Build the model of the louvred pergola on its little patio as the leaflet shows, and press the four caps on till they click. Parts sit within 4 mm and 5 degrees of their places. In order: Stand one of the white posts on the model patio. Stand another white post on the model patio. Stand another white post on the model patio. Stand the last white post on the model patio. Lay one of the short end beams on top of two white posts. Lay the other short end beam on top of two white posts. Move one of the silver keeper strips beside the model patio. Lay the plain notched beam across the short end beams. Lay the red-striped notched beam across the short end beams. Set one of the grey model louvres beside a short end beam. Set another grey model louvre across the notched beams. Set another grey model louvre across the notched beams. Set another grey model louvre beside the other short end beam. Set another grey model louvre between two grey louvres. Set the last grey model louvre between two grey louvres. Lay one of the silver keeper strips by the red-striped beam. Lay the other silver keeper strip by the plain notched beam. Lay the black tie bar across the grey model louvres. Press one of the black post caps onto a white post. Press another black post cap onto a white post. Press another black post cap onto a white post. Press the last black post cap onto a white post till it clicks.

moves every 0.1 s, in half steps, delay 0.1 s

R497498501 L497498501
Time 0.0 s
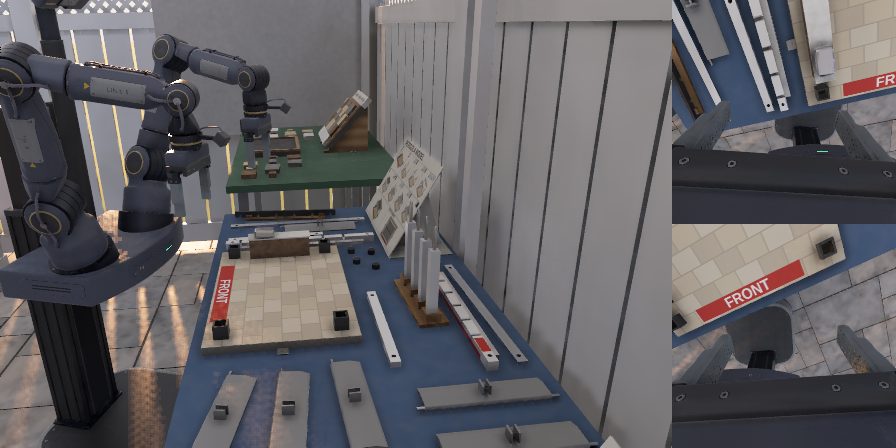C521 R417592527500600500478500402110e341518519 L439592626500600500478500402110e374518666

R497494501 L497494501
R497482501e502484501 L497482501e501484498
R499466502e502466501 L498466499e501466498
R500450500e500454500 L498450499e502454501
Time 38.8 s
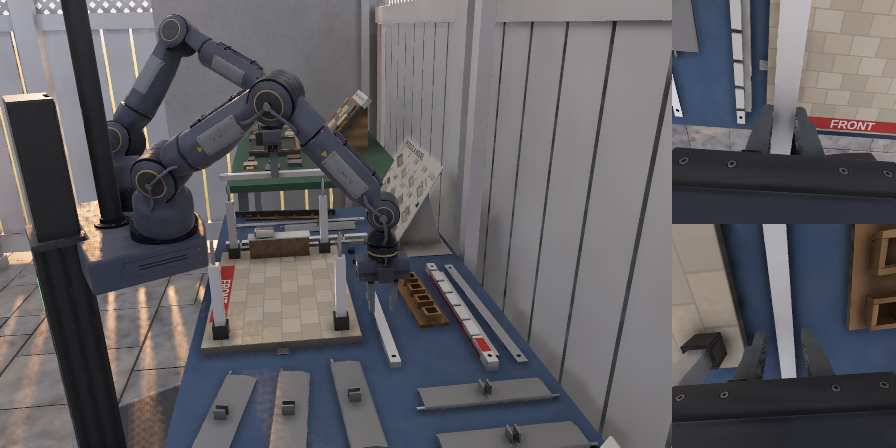C521 R520649513500600500599500511035e467532515 L453597607500600500511500401021e388505638

hold
R497496501
hold
R499496502
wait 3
R497524498
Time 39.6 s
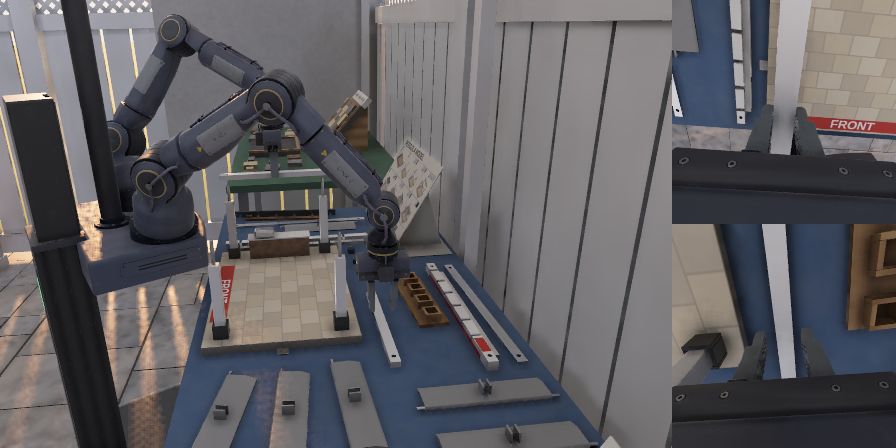C521 R520649513500600500599500511035e467532516 L452597607500600500511500401021e388505638

R497550498
R497556498
R498542499498500499465
R497524501
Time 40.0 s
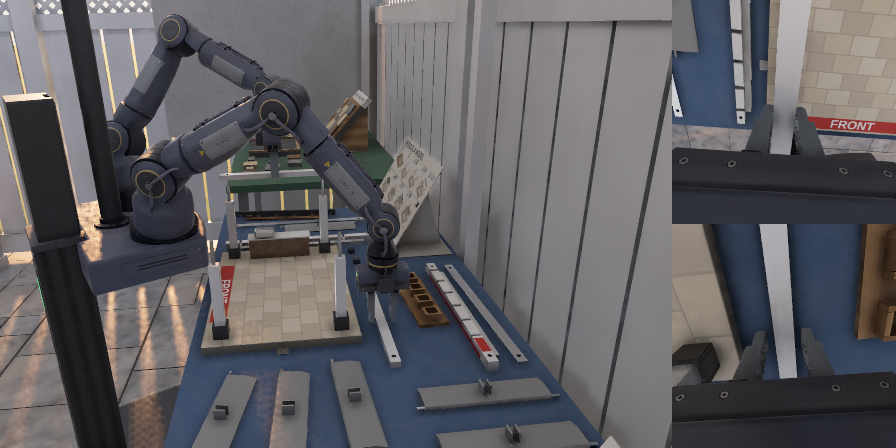C521 R520657512500600500599500511035e470537515 L453597607500600500511500401021e388505638

R497510501
hold
hold
hold
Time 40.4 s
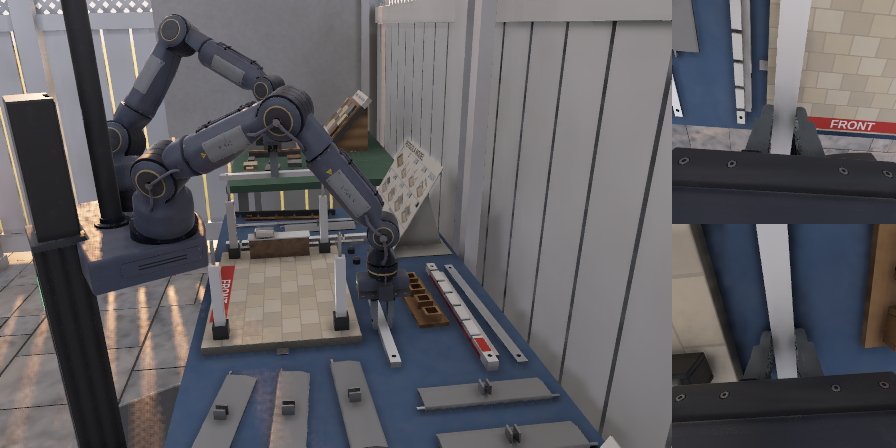C521 R520661512500600500599500511021e471540516 L452597607500600500511500401021e388505638

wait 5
R498476499
R498452499
R497430501
R496420500500506500500
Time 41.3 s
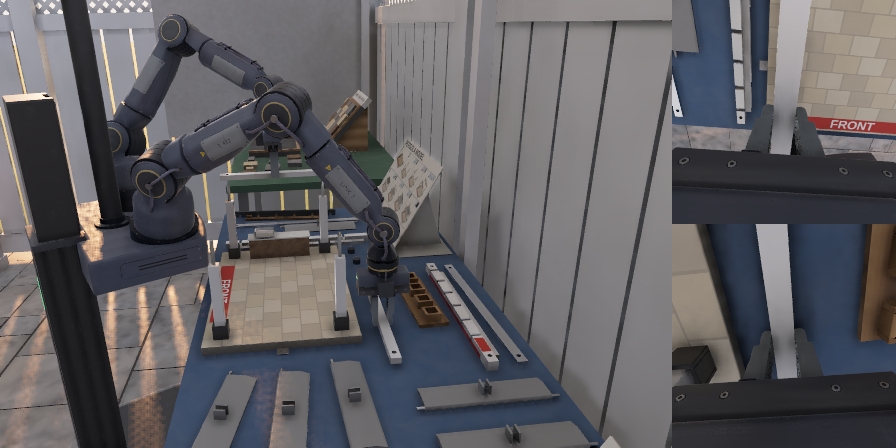C521 R520656512500600499599500511021e469537515 L453597607500600500511500401021e388505638

R498398496500520500500
R495378492500534500500
R491368488500548500500
R489366484500560500500
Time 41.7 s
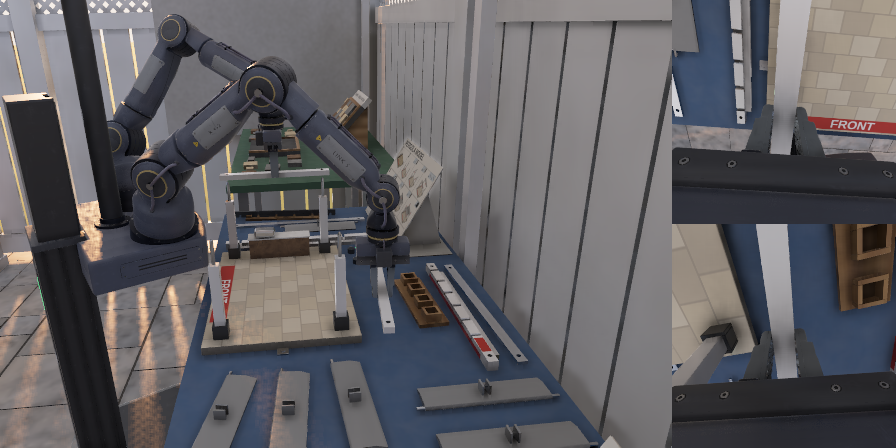C521 R519637511500600499600500498021e462524516 L453597607500600500511500401021e388505638

R482366480502568501500
R470370480502570501500
R451378478500566500500
R427390478500564500500
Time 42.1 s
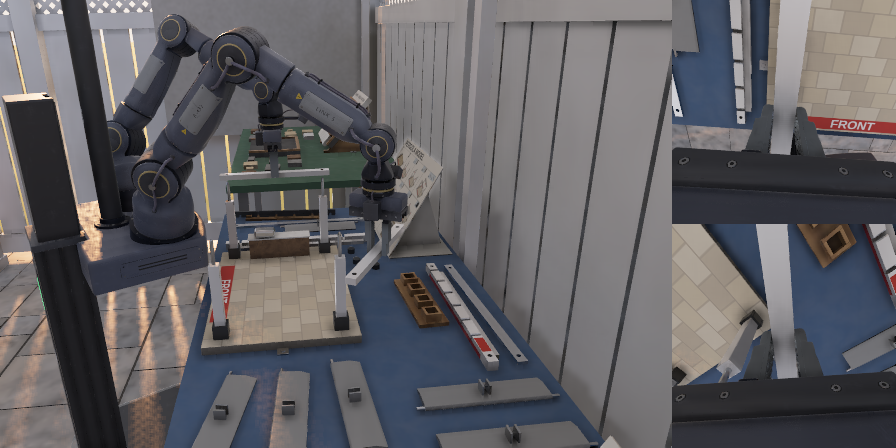C521 R516610507500600500589500454021e449511518 L453597607500600500511500401021e388505638

R398418479500562500500
R381452485500560500500
R367480488499562502500
R367498493501560503500
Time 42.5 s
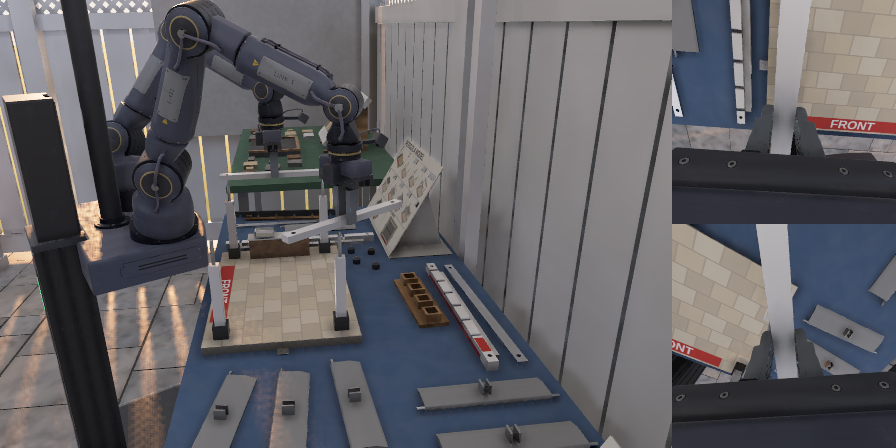C521 R497593503501600500559499420021e428498518 L452597607500600500511500401021e388505638

R372510496502556501500
R384516496502550501500
R410520498499538502500
R440522499499526502500
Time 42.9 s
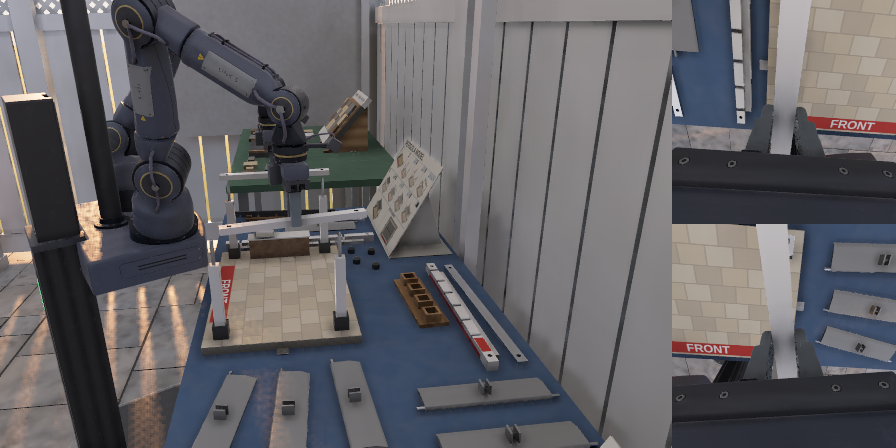C521 R472594502500600500523500403021e406494516 L452597607500600500511500401021e388505638

R469516500500512500500
hold
R497498501500500500500
hold
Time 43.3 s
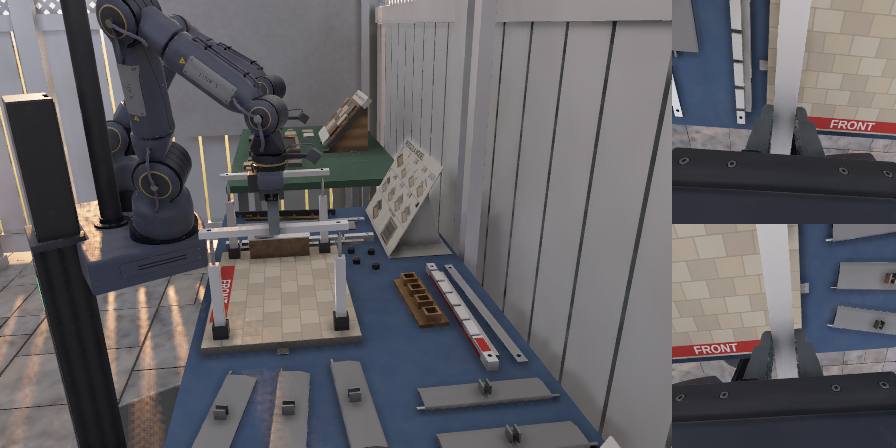C521 R464597502500600500511500401021e401493516 L453597607500600500511500401021e388505638

hold
R497500501 L497502501500498500500
R497504501 L497506501499498502500
R497508501 L497508501
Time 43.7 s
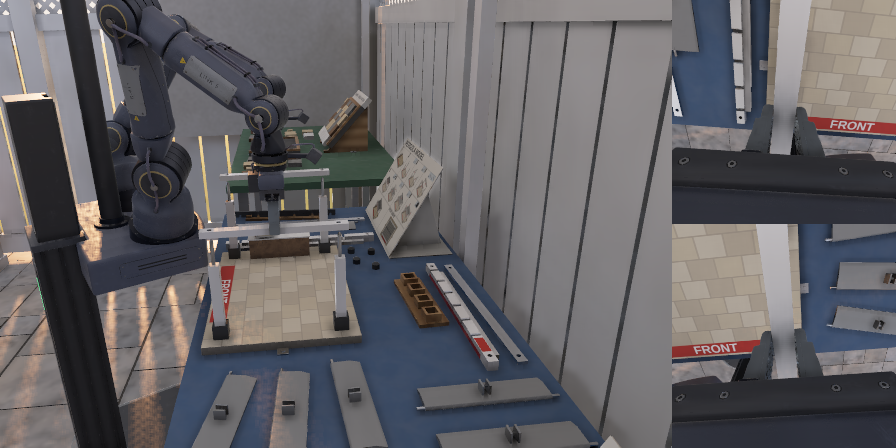C521 R464598502500600500511500401021e401493516 L452597607500600500512500401021e388505638

R497510501 L497510501
R497510501 L497510501
R497510501 L497510501
R497508501 L497510501
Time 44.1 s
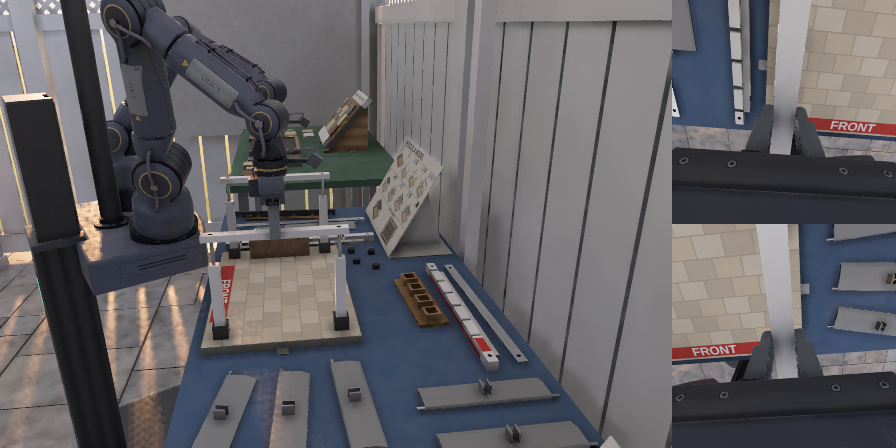C521 R464600502500600500511500401021e403494516 L453600607500600500512500401021e390506638

R496506500
hold
hold
hold
R497512501 L497514501
